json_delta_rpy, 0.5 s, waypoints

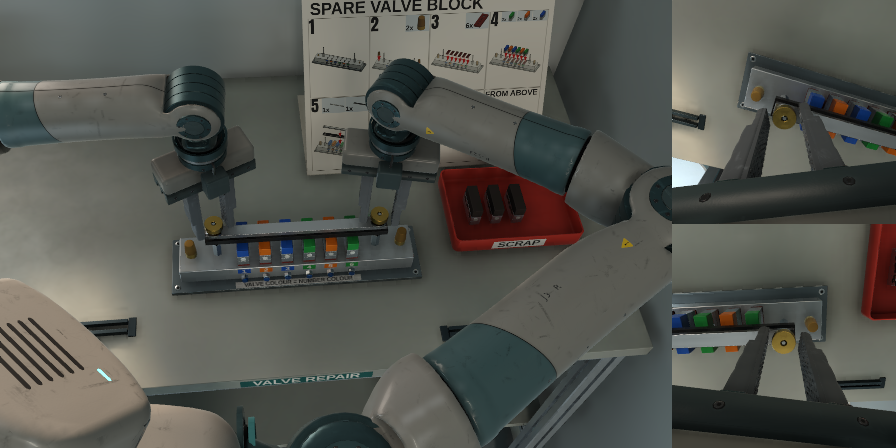R 516 -368 922, 0 0 -100, -20 -98 0, 36. L 517 -117 923, 0 0 -100, 41 -91 0, 37. Base. Camera -112 -177 1854, 55 -11 -83, -11 -99 5

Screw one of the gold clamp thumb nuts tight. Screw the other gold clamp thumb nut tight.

{"right": {"position": {"x": -0.1, "y": 0.4, "z": 0.8}, "rotation": {"roll": 0.0, "pitch": -0.1, "yaw": 73.0}}, "left": {"position": {"x": 0.4, "y": -0.5, "z": 0.5}, "rotation": {"roll": 0.1, "pitch": 0.0, "yaw": 72.5}}, "base": {"forward": 0.1, "left": 0.0, "turn_left": 0.0}}
